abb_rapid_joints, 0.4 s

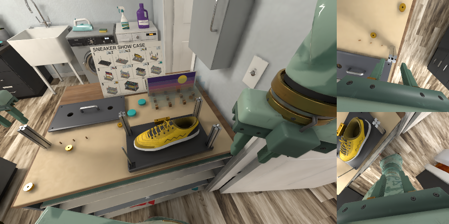R joints 120 37 -82 136 157 -111 147, 262 -121 1187, 0 0 -100, -17 -99 0, 38. L joints 92 95 -88 90 125 -108 -127, 338 610 1044, 0 0 -100, -40 92 0, 44. Torso joints 378. Base. Head 9 47. Camera 131 12 1414, 67 10 -73, 15 -99 0
T_ROB_R: MoveAbsJ [120.2,37.4,-81.9,136.2,157.2,-111.5,146.6], vmax, fine, tool0;
T_ROB_R: g_MoveTo 37.8;
T_ROB_L: MoveAbsJ [91.9,95.0,-88.0,89.8,124.8,-107.9,-127.2], vmax, fine, tool0;
T_ROB_L: g_MoveTo 43.8;
Set_torso [377.8];
Set_base [0.0,0.0,0.0];
Set_head [8.6,47.1];

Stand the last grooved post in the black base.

T_ROB_L: MoveAbsJ [91.4,95.2,-88.5,90.3,124.1,-106.5,-127.5], vmax, fine, tool0;
Set_base [0.0,0.2,0.0];
